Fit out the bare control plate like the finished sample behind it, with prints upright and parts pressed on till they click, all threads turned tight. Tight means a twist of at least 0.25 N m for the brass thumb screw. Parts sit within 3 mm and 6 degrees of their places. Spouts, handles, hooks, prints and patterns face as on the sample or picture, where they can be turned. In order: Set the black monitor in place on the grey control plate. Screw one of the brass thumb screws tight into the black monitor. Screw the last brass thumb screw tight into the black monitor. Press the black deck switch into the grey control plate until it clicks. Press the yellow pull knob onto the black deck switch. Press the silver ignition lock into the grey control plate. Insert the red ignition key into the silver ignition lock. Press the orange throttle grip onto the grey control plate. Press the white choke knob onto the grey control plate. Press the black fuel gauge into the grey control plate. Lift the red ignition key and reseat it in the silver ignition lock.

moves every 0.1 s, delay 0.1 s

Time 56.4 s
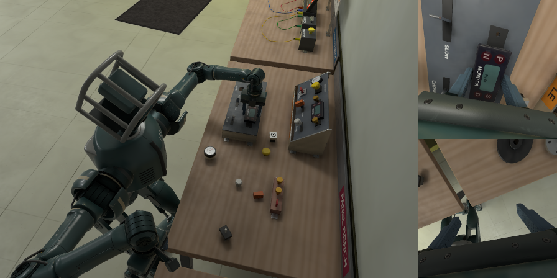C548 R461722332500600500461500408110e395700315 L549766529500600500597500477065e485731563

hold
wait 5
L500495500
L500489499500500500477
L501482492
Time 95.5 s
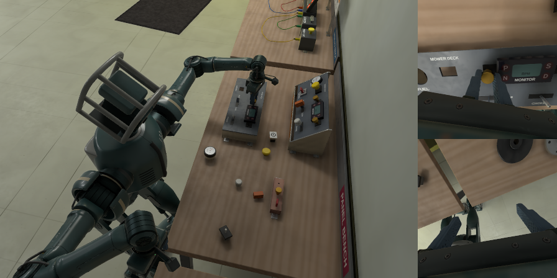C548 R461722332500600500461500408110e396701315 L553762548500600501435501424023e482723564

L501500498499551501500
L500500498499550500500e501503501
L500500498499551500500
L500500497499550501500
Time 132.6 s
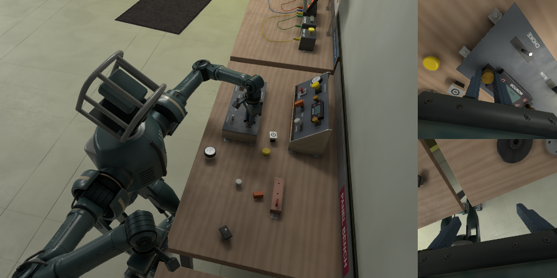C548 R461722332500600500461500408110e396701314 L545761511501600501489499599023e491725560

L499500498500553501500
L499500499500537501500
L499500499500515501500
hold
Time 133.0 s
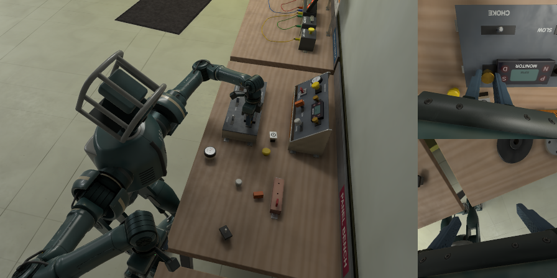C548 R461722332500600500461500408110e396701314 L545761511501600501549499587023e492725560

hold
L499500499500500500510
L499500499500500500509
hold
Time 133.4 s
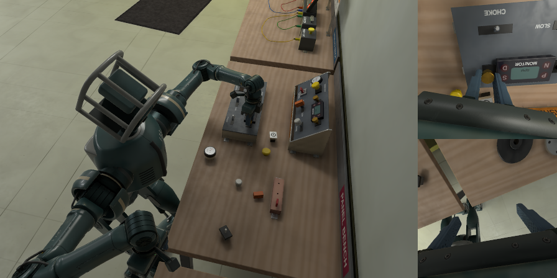C548 R461722332500600500461500408110e396701314 L544761511501600500551499586029e491725560

hold
L500500500500490500500
L500500500500468500500
L500500500500450500500
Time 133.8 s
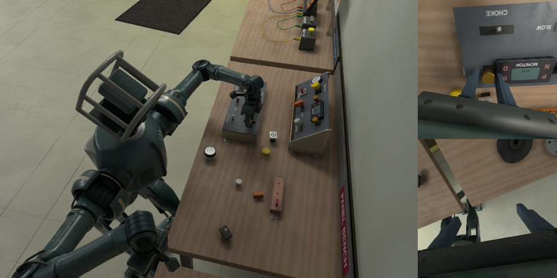C548 R461722332500600500461500408110e396701314 L544761511501600501540499592032e492726560

L501500500500443500500
L500500500500441500500
L500500500500442500500
L500500500500442499500
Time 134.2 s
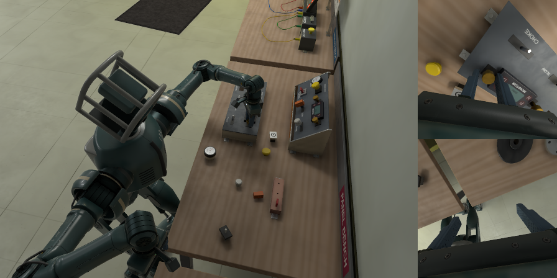C548 R461722332500600500461500408110e396701314 L544761511500600501458499591032e492726560

L500500500500441499500
L500500500500441499500
L500500500500441500500
L500500500500441500500
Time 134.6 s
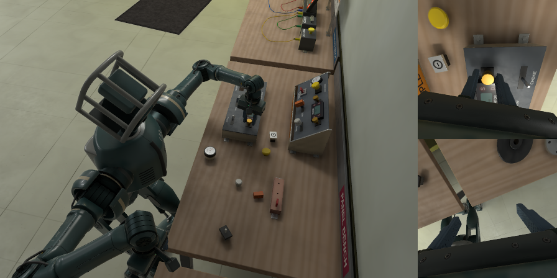C548 R461722332500600500461500408110e396701314 L544761511500600501403500526032e492726560

L500500500500442500500
L500500500500442499500
L500500500500442499500
L500500500500441500500
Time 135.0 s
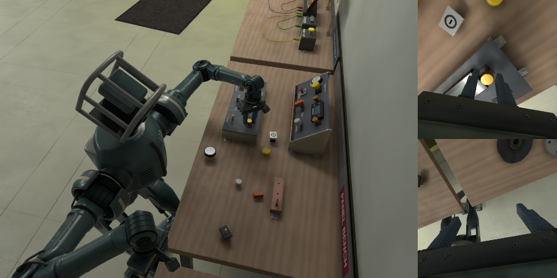C548 R461722332500600500461500408110e396701314 L544761511500600501418501442032e492726560

L500500500500442500500
L500500500500441500500
L500500500500442499500
L500500500500442499500
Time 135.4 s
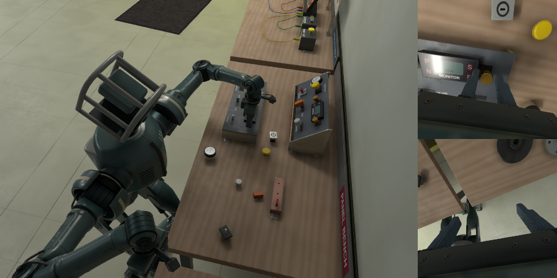C548 R461722332500600500461500408110e396701314 L544761511500600500492500400032e492726560

L500500500500442500500
L500500500500442500500
L500500500500442500500
L500500500500441500500
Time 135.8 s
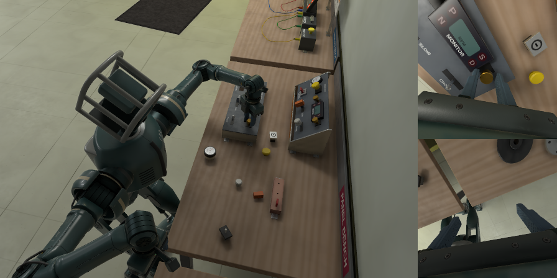C548 R461722332500600500461500408110e396701314 L545761511500600500571500429032e492726560

L500500500500441500500
L500500500500450500500
L500500500500473500500
hold
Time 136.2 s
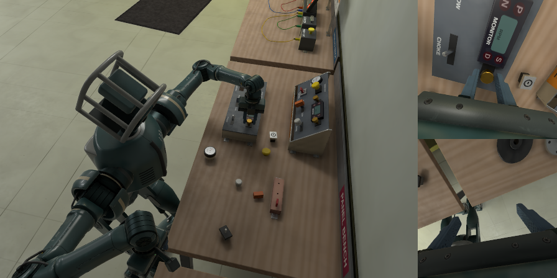C548 R461722332500600500461500408110e396701314 L545761511500600500600500498032e492726560

hold
L500500500500501500468
hold
hold
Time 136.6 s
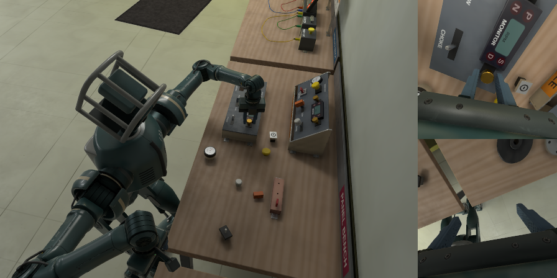C548 R461722332500600500461500408110e396701314 L545761511500600500600500500026e492726560

hold
L500500500500501500500
L500500500500518500500
L501500500500539500500
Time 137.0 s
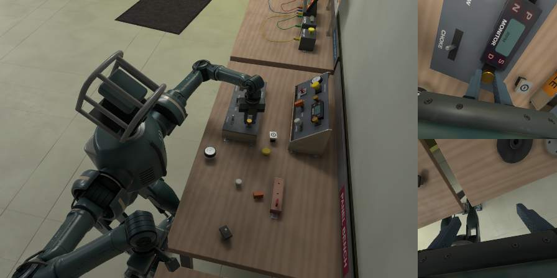C548 R461722332500600500461500408110e396701314 L544761511500600500600500496023e492726560

L501500500500551500500
L501500500500554500500
L501500500500554500500
L501500500500554500500
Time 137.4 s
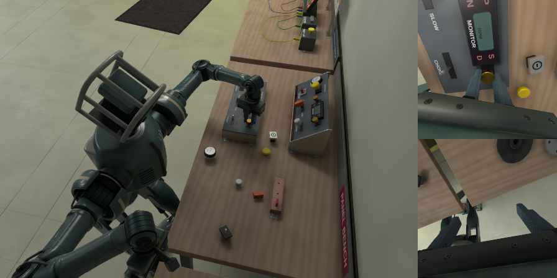C548 R461722332500600500461500408110e396701314 L544761511500600500571500429023e491725560

L502500500500554500500
L502500499500554500500
L502500499500554500500
L502501499500554500500
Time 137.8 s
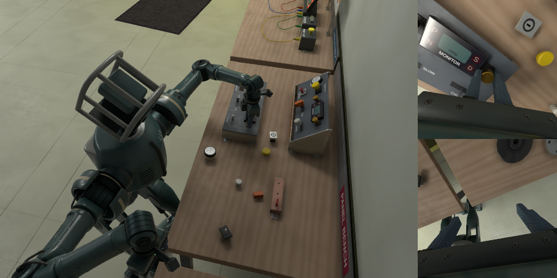C548 R461722332500600500461500408110e396701314 L544761511500600500498500400023e491725560

L502501499500554500500
L502501498500554500500
L502501498500555500500
L502501498499554500500
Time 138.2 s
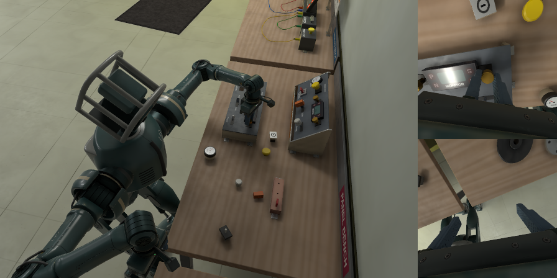C548 R461722332500600500461500408110e396701314 L544761512500600501427501432023e491726560

L501501497499554500500
L501501497499554500500
L501501497499555501500
L501501497499554501500
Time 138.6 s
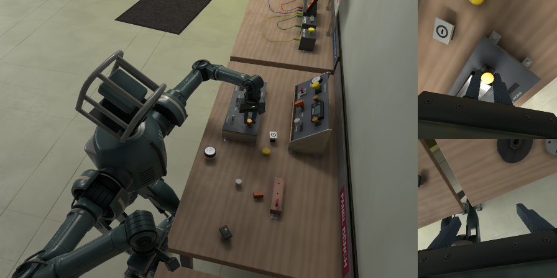C548 R461722332500600500461500408110e396701314 L544761512501600501400501506023e491726560

L500501497499554501500
L500501497499555501500
L500501497500555501500
L500501498500554501500
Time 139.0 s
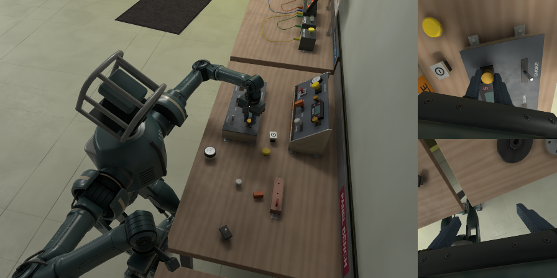C548 R461722332500600500461500408110e396701314 L545761511501600501435500576023e491726560

L499501498500554501500
L499501498500554501500
L499501498500554501500
L499501498500553501500
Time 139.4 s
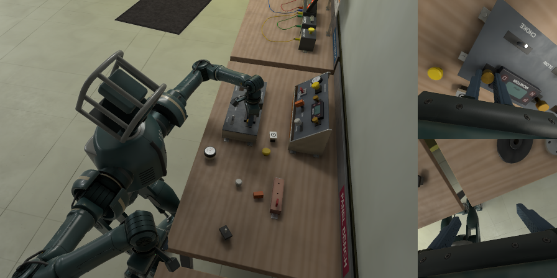C548 R461722332500600500461500408110e396701314 L545761511501600501510499600023e491726560

L499501499500536501500
L499501499500515501500
hold
hold
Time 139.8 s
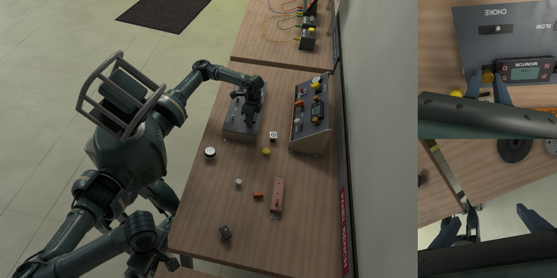C548 R461722332500600500461500408110e396701314 L545761511501600500550499586023e491726560

L499501499500500501510
L499501499500500501509
hold
hold
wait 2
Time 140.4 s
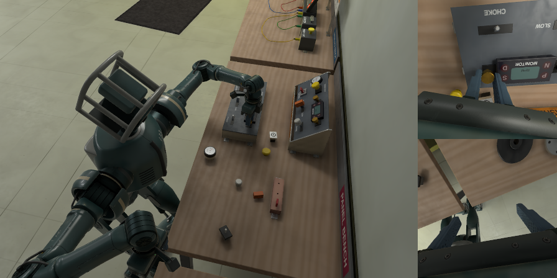C548 R461722332500600500461500408110e396701314 L545761511500600500551499586029e492726560

L500500500
hold
L500500500500491500500
L500500500500469499500
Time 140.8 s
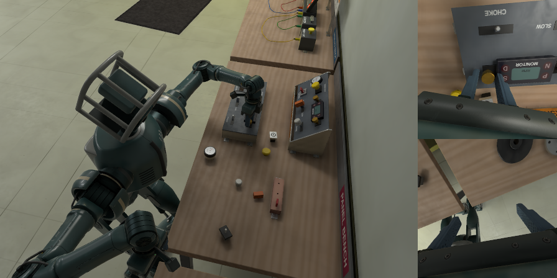C548 R461722332500600500461500408110e396701314 L545761511500600500546500589032e492726560

L500500500500450499500
L500500500500442500500
L500500500500441500500
L500500500500441500500
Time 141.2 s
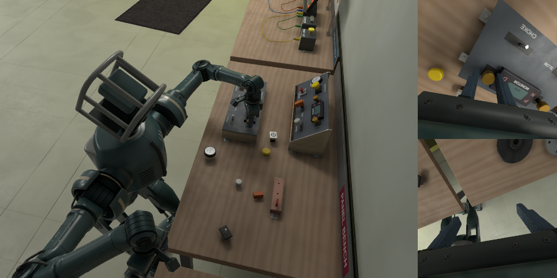C548 R461722332500600500461500408110e396701314 L545761511500600501468500595032e492726560

L500500500500442500500
L500500500500441500500
L500500500500441499500
L500500500500441499500
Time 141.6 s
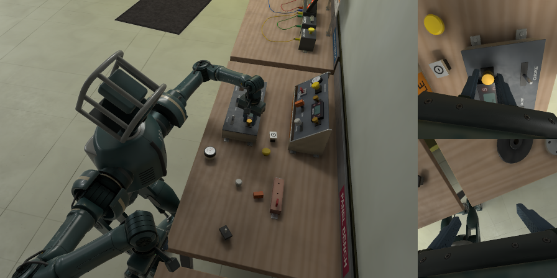C548 R461722332500600500461500408110e396701314 L545761511500600501407500536032e492726560

L500500500500442500500
L500500500500442500500
L500500500500442500500
L500499500500442499500
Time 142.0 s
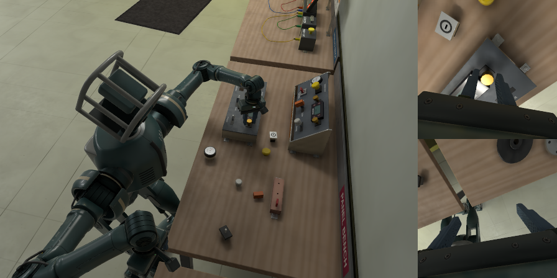C548 R461722332500600500461500408110e396701314 L544761511500600501412500452032e492726560

L500499500500441499500
L500500500500441500500
L500500500500442500500
L500500500500441500500
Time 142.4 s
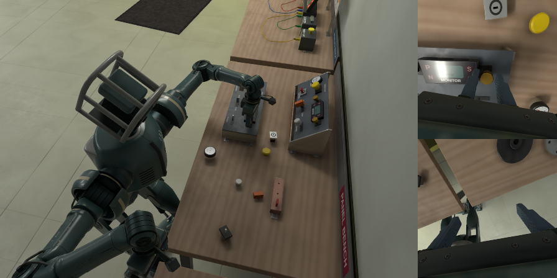C548 R461722332500600500461500408110e396701314 L545761511500600500480500402032e492726560

L500500500500442500500
L500500500500442500500
L500500500500442500500
L500500500500441500500
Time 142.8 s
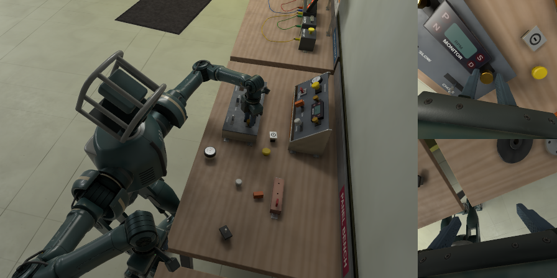C548 R461722332500600500461500408110e396701314 L545761511500600500562500422032e492726560

L500500500501442500500
L500500500501442500500
L500500500500451499500
L500500500500473499500
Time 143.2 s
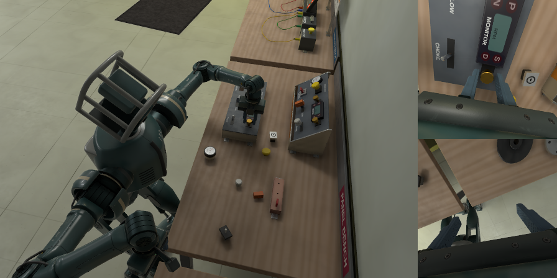C548 R461722332500600500461500408110e396701314 L545761511500600501600500492032e492726560

L500500500500491500500
hold
hold
L500500500500501500468
hold
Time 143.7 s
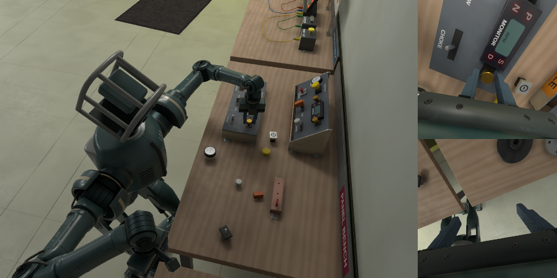C548 R461722332500600500461500408110e396701314 L545761511500600501600500500032e492726560

hold
hold
hold
hold
L500500500500508500500
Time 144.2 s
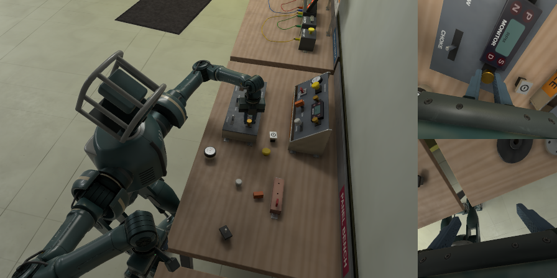C548 R461722332500600500461500408110e396701314 L544761511500600501600500500023e492726560

L500500500500529500500
L501500500500547500500
L501500500500553500500
L501500500500553500500
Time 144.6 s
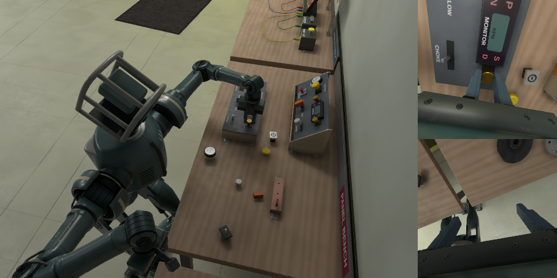C548 R461722332500600500461500408110e396701314 L544761511500600501588500453023e491726560

L501500500500554500500
L501500499500554501500
L501500499500554501500
L501500499500554500500
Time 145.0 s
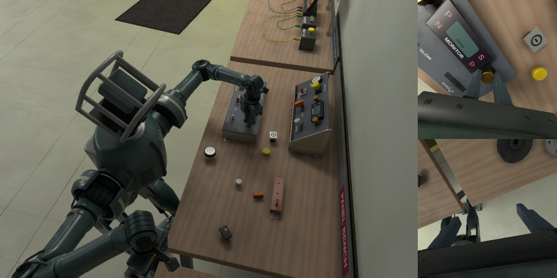C548 R461722332500600500461500408110e396701314 L544761511500600501528501404023e492726560

L502500499500554500500
L502500499499554500500
L502500498499554500500
L501500498499554500500
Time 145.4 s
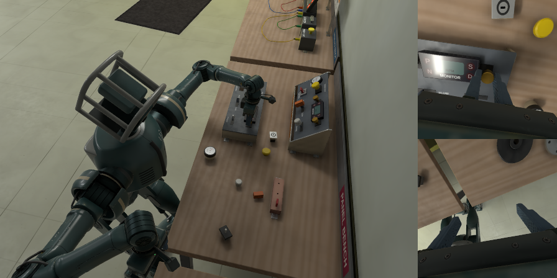C548 R461722332500600500461500408110e396701314 L544761511500600501450501414023e492726560

L501500498499554500500
L501500498499555500500
L501500498499555500500
L501500498499554501500
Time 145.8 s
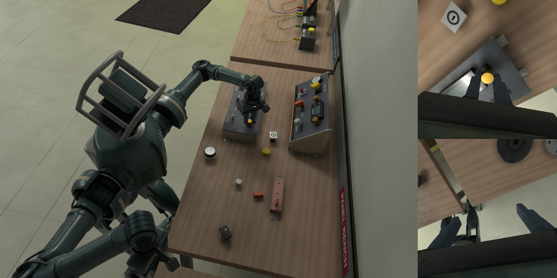C548 R461722332500600500461500408110e396701314 L544761511501600501403501477023e491726560

L501500498499554501500
L500500498499554501500
L500500498500554500500
L500500498500554501500
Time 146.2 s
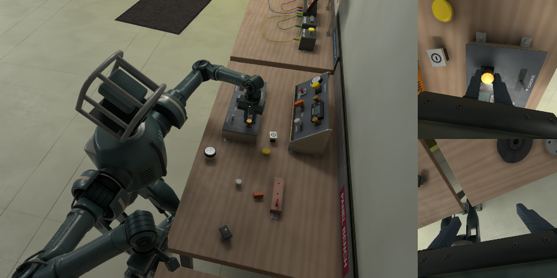C548 R461722332500600500461500408110e396701314 L545761511501600501416500554023e491726560

L500500498500554501500
L500500498500554501500
L500500498500554501500
L500500498500554501500
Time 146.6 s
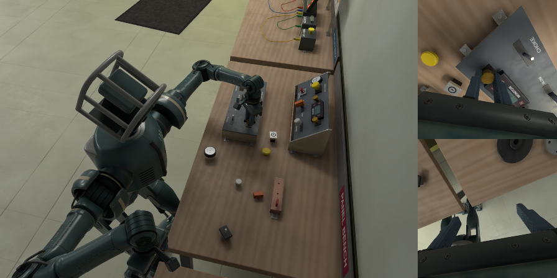C548 R461722332500600500461500408110e396701314 L545761511501600501480499598023e492726560

L499500498500554501500
L499500499500546501500
L500500499500525500500
hold
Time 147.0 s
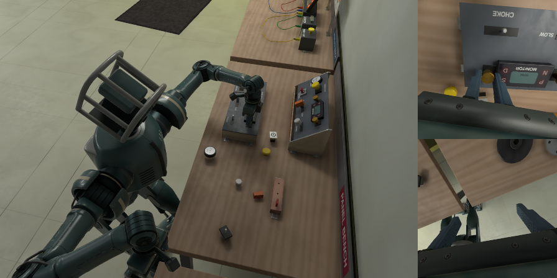C548 R461722332500600500461500408110e396701314 L545761511500600501549499587023e492726560

L500500499500501500500
hold
hold
L500500499500500500510
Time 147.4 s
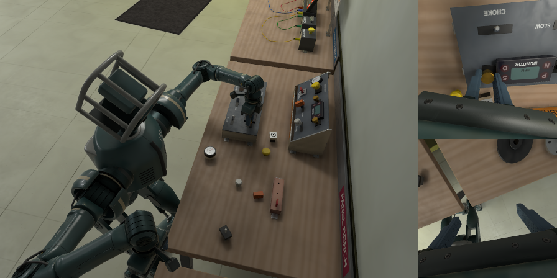C548 R461722332500600500461500408110e396701314 L545761511501600501551499586023e492726560

L500500499500500500509
hold
hold
L500500500500491500500
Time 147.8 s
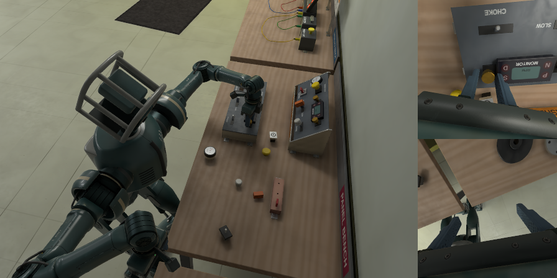C548 R461722332500600500461500408110e396701314 L545761511501600501551499586032e492726560

L500500500500469500500
L500500500500451500500
L500501500500444500500
L500501500500443500500
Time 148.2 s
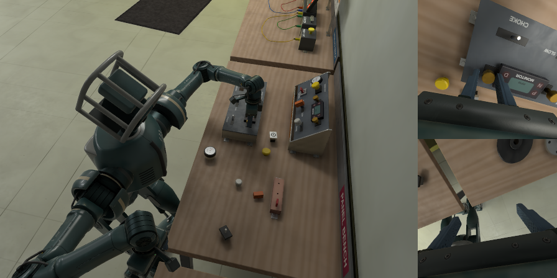C548 R461722332500600500461500408110e396701314 L545761511500600501491499600032e492727560

L500500500500442499500
L500499500500442499500
L500500500500443500500
L500500500500443500500
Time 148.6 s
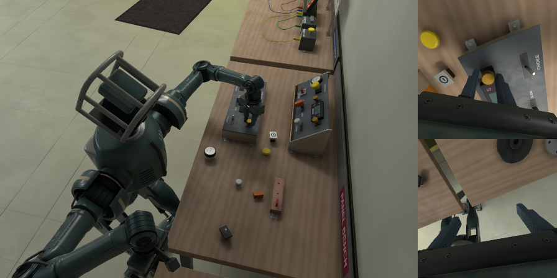C548 R461722332500600500461500408110e396701314 L545761511500600501419500559032e492727560

L500500500500442499500
L499500500500443499500
L500500500500443500500
L500500500500443500500
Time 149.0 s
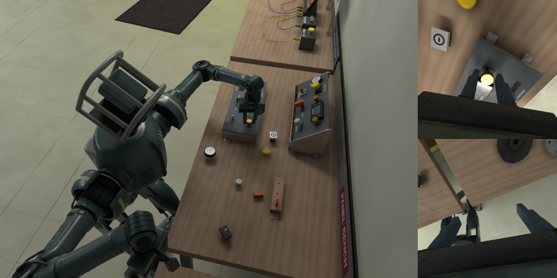C548 R461722332500600500461500408110e396701314 L544761511500600501403500477032e492727560

L500500500500443499500
L500500500500442499500
L500500500500442500500
L500500500500442500500
